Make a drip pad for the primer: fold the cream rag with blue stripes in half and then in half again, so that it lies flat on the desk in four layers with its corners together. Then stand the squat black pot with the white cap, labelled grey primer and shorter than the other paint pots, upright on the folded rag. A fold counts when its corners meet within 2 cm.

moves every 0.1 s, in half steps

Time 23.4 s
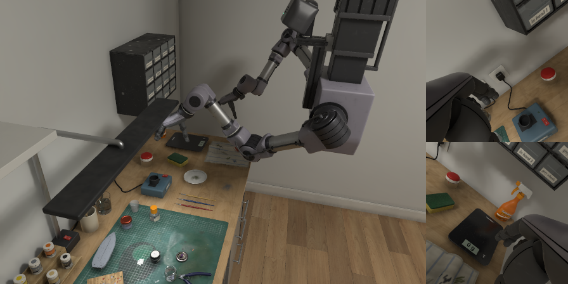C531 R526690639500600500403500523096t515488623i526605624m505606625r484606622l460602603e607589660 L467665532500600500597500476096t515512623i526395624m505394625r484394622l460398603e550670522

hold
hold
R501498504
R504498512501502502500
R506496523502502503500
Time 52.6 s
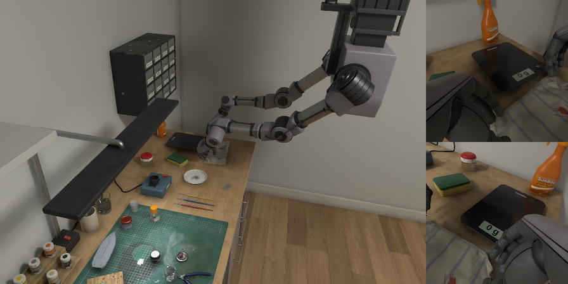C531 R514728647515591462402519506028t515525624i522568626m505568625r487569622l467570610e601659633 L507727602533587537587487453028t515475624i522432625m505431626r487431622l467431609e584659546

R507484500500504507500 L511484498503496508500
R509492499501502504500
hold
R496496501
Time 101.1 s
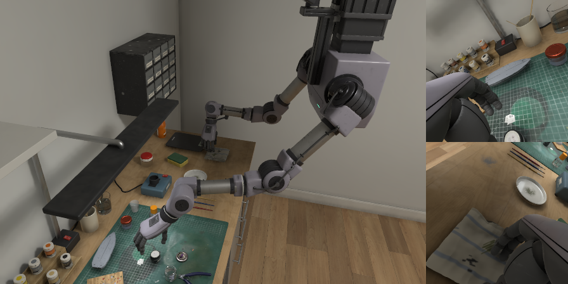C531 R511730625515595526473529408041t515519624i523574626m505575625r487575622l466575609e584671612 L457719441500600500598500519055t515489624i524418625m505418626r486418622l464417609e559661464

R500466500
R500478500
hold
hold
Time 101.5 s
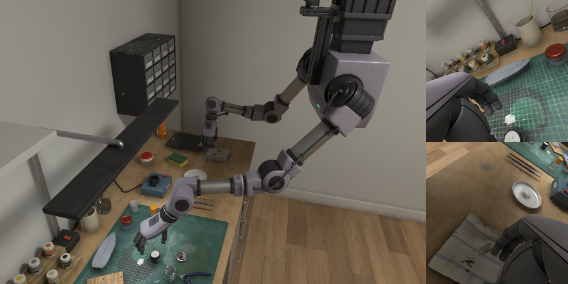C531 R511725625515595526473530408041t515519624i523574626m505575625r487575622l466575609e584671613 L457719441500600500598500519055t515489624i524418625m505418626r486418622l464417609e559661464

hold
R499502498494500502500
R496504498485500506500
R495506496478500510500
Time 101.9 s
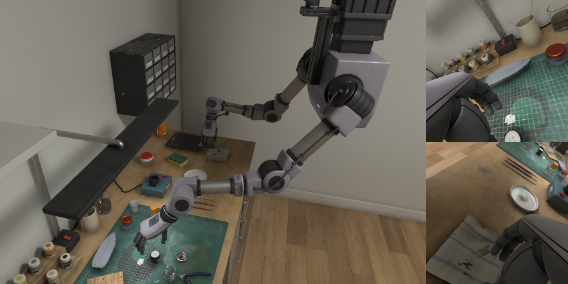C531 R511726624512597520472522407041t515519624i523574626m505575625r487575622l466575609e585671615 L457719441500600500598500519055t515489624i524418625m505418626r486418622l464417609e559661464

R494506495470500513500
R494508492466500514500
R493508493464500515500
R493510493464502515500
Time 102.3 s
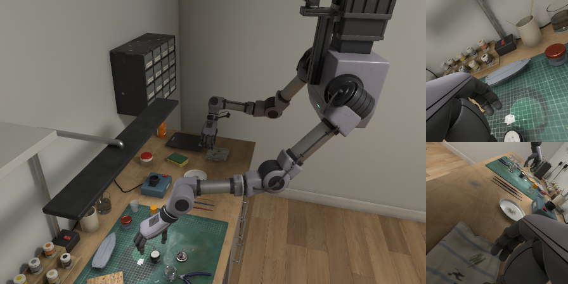C531 R509728621502600496471497404041t515519624i523574626m505575625r487575622l466575609e587669622 L457719441500600500598500519055t515489624i524418625m505418626r486418622l464417609e559661464

R493512493467502516500
R494514495473500514500
R495518496478500510500
R496526498486500505500
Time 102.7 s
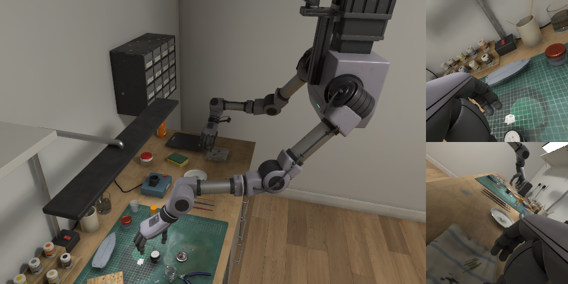C531 R507731620493597478472477407041t515519624i523574626m505575625r487575622l466575609e586666626 L457719441500600500598500519055t515489624i524418625m505418626r486418622l464417609e559661464

R499532498
R501522497
hold
R500502507
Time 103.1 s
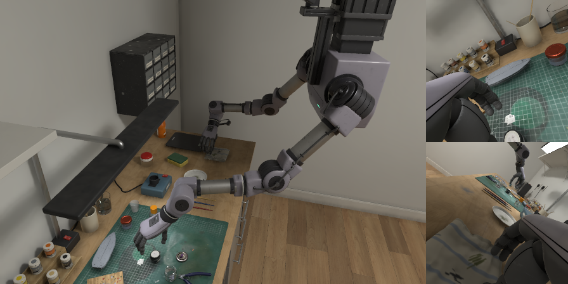C531 R507735619493597477472476407041t515519624i523574626m505575625r487575622l466575609e583666625 L457719441500600500598500519055t515489624i524418625m505418626r486418622l464417609e559661464

R500500510
R499500513
R498500511
R500500507
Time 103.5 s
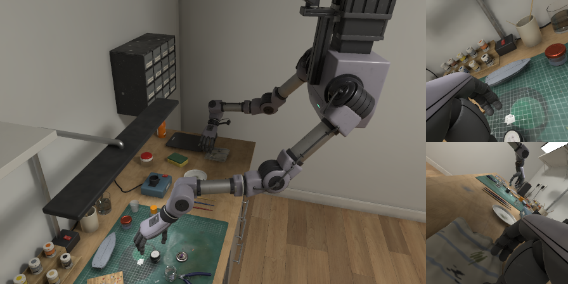C531 R507735622494597477472476407041t515519624i523574626m505575625r487575622l466575609e582665626 L457719441500600500598500519055t515489624i524418625m505418626r486418622l464417609e559661464

hold
hold
hold
R498482501
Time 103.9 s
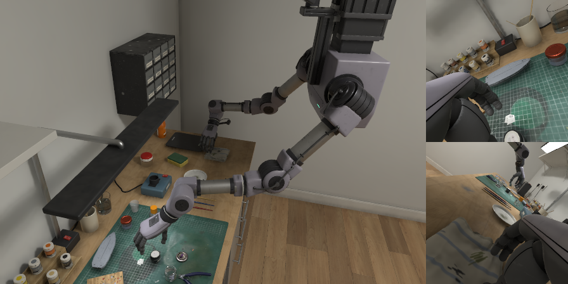C531 R507734622494597477472476407041t515519624i523574626m505575625r487575622l466575609e582664626 L457719441500600500598500519055t515489624i524418625m505418626r486418622l464417609e559661464

R499466498503500501500
R497468492515500497500
R496482483524500493500
R491490477530500491500
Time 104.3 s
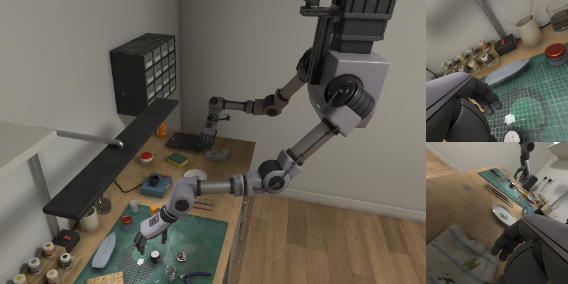C531 R506729620497599489471488405041t515519624i523574626m505575625r487575622l466575609e586667625 L457719441500600500598500519055t515489624i524418625m505418626r486418622l464417609e559661464

R492496478532500490500
R492498478533500492500
R494500480530500491500
R494512485524500493500
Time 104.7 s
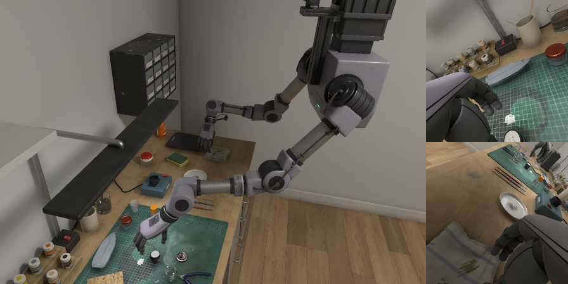C531 R505729617503599511471512405041t515519624i523574626m505575625r487575622l466575609e585671615 L457719441500600500598500519055t515489624i524418625m505418626r486418622l464417609e559661464

R496524491517500496500
R499534496509500499500
R502536499
R500522500
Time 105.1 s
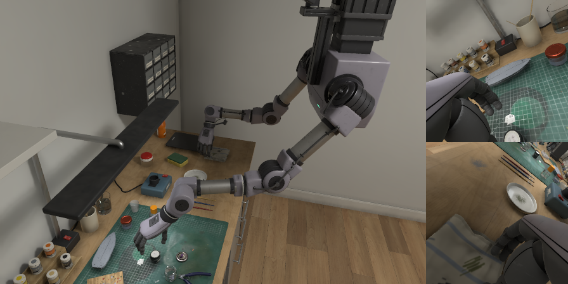C531 R505736616505599517471517406040t515519624i523574625m505574625r487575622l466575609e582672610 L457719441500600500598500519055t515489624i524418625m505418626r486418622l464417609e559661464

R500506500500500500500
R500502500
R500500500
R500484500
R503466501500502500500i500501500
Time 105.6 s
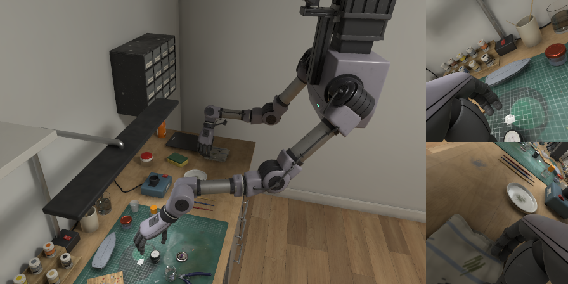C531 R505735616505599517471517406040t515519624i523574625m505574625r487575622l466575609e582672610 L457719441500600500598500519055t515489624i524418625m505418626r486418622l464417609e559661464

R509446506498506501500
R519436514494510502500
R536438524489518505500
R547454529485524506500
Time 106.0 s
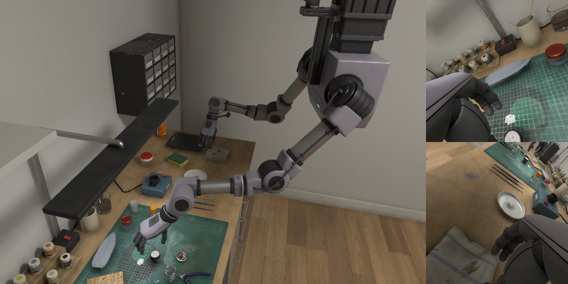C531 R509722619503599513464513408041t515519624i523575625m505574625r487575622l466575609e591672618 L457719441500600500598500519055t515489624i524418625m505418626r486418622l464417609e559661464

R549464529483524507500
R543468526485522506500
R532474519488518504500
R522484511492512503500
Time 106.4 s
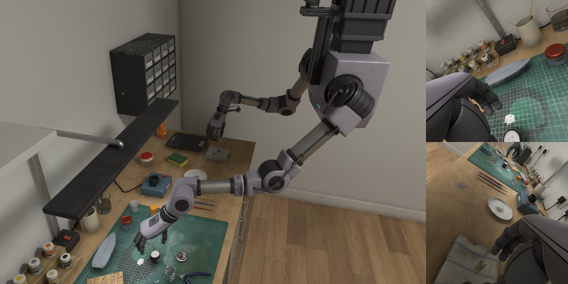C531 R518715623501600502449502414041t515519624i523575625m505574625r487575622l466575609e607669633 L457719441500600500598500519055t515489624i524418625m505418626r486418622l464417609e559661464

R511492505
R504498502497502499500
hold
hold
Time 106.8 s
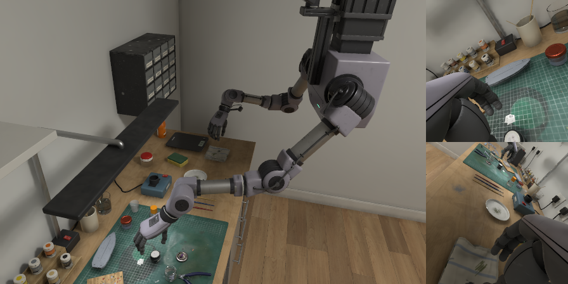C531 R519714624500600500447500415041t515519624i523575625m505574625r487575622l466575609e610667636 L457719441500600500598500519055t515489624i524418625m505418626r486418622l464417609e559661464

L502518496
L504534492
L506548491
L504552492t500496500i500502500m500502500r500502500l501503500
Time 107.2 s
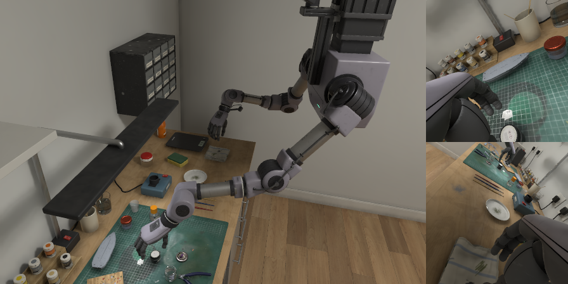C531 R519714624500600500447500415041t515519624i523575625m505574625r487575622l466575609e610667636 L458725440500600500598500519055t515489624i524418625m505418626r486418622l464417609e558660464

L502548496t500493500i500505500m500505500r500505500l501506500
L502538499m500505500l501506500
L500520500t500495500i500505500m500506500r500505500l501506500
Lt500496500i500505500m500506500r500505500l501506500
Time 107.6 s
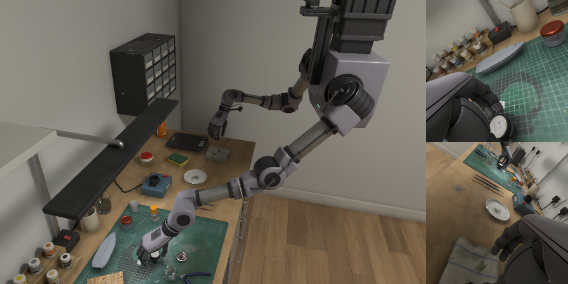C531 R519714624500600500447500415041t515519624i523575625m505574625r487575622l466575609e610667636 L459733439500600500598500519044t515482624i523423625m505423626r487423622l466424609e555658464

Lt500496500i500505500m500506500r500505500l501506500
Lt500496500i500505500m500506500r500505500l501505500
Lt500496500i500504500m500506500r500505500l501505500
Lt500496500i500505500m500506500r500505500l501505500
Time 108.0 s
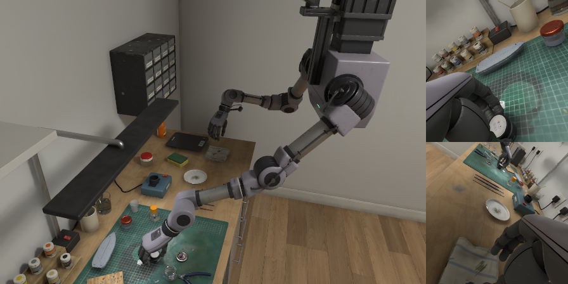C531 R519714624500600500447500415041t515519624i523575625m505574625r487575622l466575609e610667636 L458733439500600500598500519033t515478625i523429625m505431626r487429622l467431609e555658464

Lt500495500i500504500m500506500r500505500l501505500
Lt500500499i500504500m500500499r500505500l501504500
Lt500497499i500501500m500502499r501506500l501504500
Lt501489498i500504499m500504498
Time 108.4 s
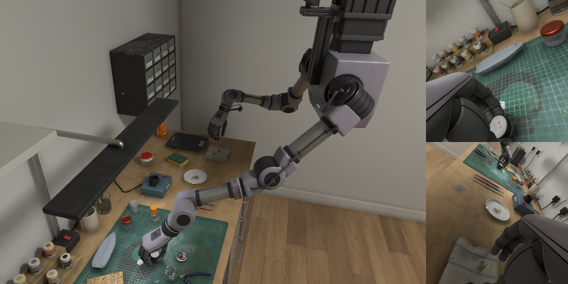C531 R519714624500600500447500415041t515519624i523575625m505574625r487575622l466575609e610667636 L458733439500600500598500519030t515478624i522432625m505433625r488436622l468436609e555658464

Lt502481496i499507498m500506498
L500498500t502483496
L500486500t501484496m500506498r500501500
L500470500i499508498
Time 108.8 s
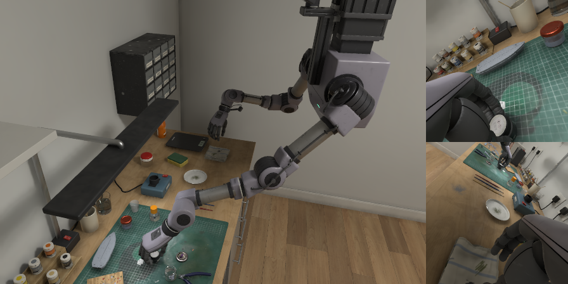C531 R519714624500600500447500415041t515519624i523575625m505574625r487575622l466575609e610667636 L458732439500600500598500519027t515475624i522432625m505433625r488438622l469438609e556658464

L500448500t501486497
L500434500
L500428500
L500432500t502483496i499509498m500507498
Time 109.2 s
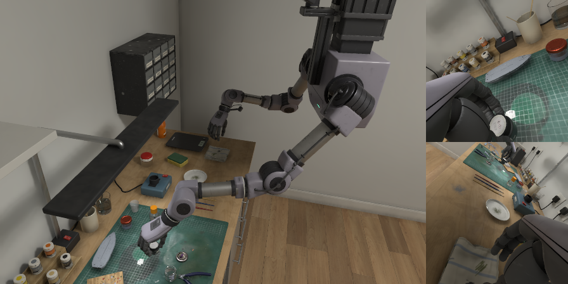C531 R519714624500600500447500415041t515519624i523575625m505574625r487575622l466575609e610667636 L459720439500600500598500519027t515475624i522433625m505433625r488439622l469438609e560662463

L499446498t502481495i499510497m500508498
L499460498t502479494i499511497
L500480500t502480494m500509497
hold
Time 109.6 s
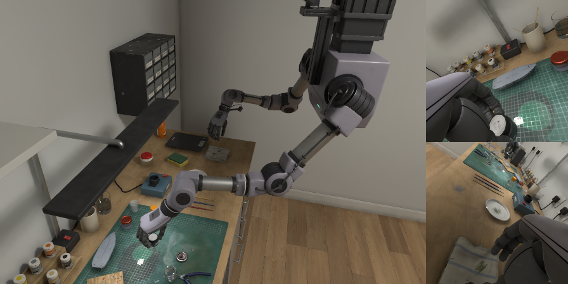C531 R519714624500600500447500415041t515519624i523575625m505574625r487575622l466575609e610667636 L459711439500600500598500519026t514474624i522433625m505433626r488439622l469438609e561662462

hold
Lt502487497i499508498m500507498
B499499499
B498494495
R501500502 B494484487
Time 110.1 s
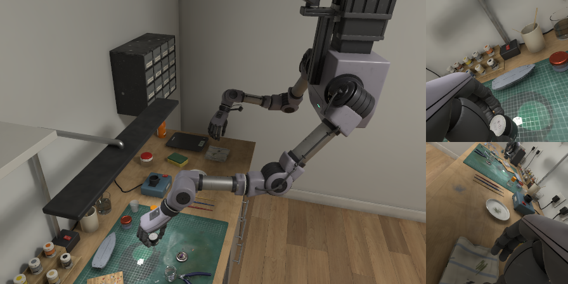C531 R520714625500600500447500415041t515519624i523575625m505574625r487575622l466575609e611667637 L459711441500600500598500519027t515474624i522433625m505433626r488439622l469438609e561662463

B490472478
L502502506 B485461469
B481452461
B478446455
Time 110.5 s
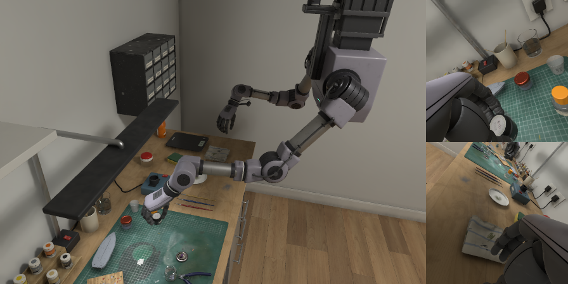C531 R534714648500600500440500420041t515519624i523575625m505574625r487575622l466575609e626667653 L458711469500600500599500511027t515475624i522433625m505433626r488439622l469438609e562662483

B475440451
B475439450
B474438449
B476441450
